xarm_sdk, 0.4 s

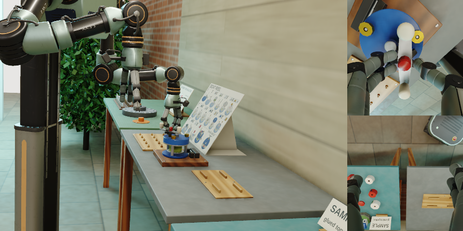R 384 -371 349, 3 0 -100, -50 87 -1, 126, tips 0 -75 146, 12 74 147, -12 74 147. L 361 274 151, 0 0 -100, -47 -88 0, 24, tips 0 21 145, 12 -20 146, -12 -20 146. Base. Camera 739 -1454 519, -21 96 -18, 97 22 7
right.set_servo_cartesian([383.8, -370.5, 349.4, -179.4, 1.4, -149.9])
right.set_gripper_position(850)
right.move_thumb(0.0, -74.9, 145.6)
right.move_index(11.5, 73.7, 146.7)
right.move_middle(-11.5, 73.7, 146.7)
left.set_servo_cartesian([360.7, 274.4, 151.2, 179.9, 0.2, -27.9])
left.set_gripper_position(160)
left.move_thumb(0.0, 20.7, 144.9)
left.move_index(11.5, -20.0, 146.3)
left.move_middle(-11.5, -20.2, 146.2)
base.move(0.0, 0.0, 0.0)

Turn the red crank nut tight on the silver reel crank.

right.set_servo_cartesian([383.7, -370.5, 349.5, -179.4, 1.3, -149.9])
right.move_index(11.5, 73.6, 146.8)
right.move_middle(-11.5, 73.6, 146.8)
left.set_servo_cartesian([361.6, 275.4, 151.4, 179.9, 0.2, 8.7])
left.set_gripper_position(93)
left.move_thumb(0.0, 15.2, 144.6)
left.move_index(11.5, -14.9, 146.1)
left.move_middle(-11.5, -18.4, 147.0)
